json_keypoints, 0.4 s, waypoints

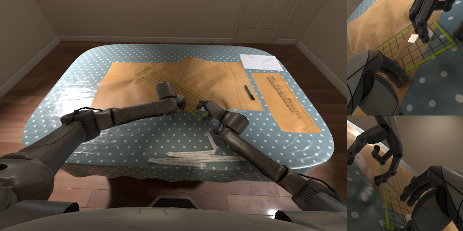R 620 -143 30, 40 25 -88, 74 47 47, 48, tips 13 19 134, 25 83 135, 6 83 135, -10 43 71. L 632 -6 20, -10 7 -99, -84 54 12, 64, tips 12 -11 134, 26 -92 135, 7 -91 135, -11 -44 72. Camera 127 2 664, 59 2 -80, 3 -100 0
{"right": {"points": [572.5, -173.1, 136.4, 595.1, -159.2, 14.5, 645.4, -127.2, 46.3], "thumb": [13.4, 19.0, 133.8], "index": [25.3, 83.0, 135.1], "middle": [6.4, 82.8, 135.4], "ring": [-10.4, 43.3, 71.4]}, "left": {"points": [644.2, -13.4, 139.5, 597.0, 17.1, 25.4, 667.5, -28.1, 15.4], "thumb": [12.1, -10.7, 133.7], "index": [25.9, -91.6, 135.2], "middle": [6.9, -90.9, 135.2], "ring": [-10.9, -43.6, 71.9]}}

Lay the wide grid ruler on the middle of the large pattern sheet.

{"right": {"points": [563.8, -184.0, 143.7, 585.3, -170.7, 21.2, 638.0, -137.3, 54.5], "thumb": [12.4, 15.8, 134.8], "middle": [6.4, 83.0, 135.4], "ring": [-10.4, 43.3, 71.5]}, "left": {"points": [644.8, -13.4, 138.3, 595.3, 18.7, 25.5, 665.7, -26.4, 13.4], "thumb": [11.6, -10.8, 133.6], "index": [23.8, -89.6, 136.2], "middle": [8.1, -93.1, 136.1], "ring": [-10.9, -43.6, 72.0]}}
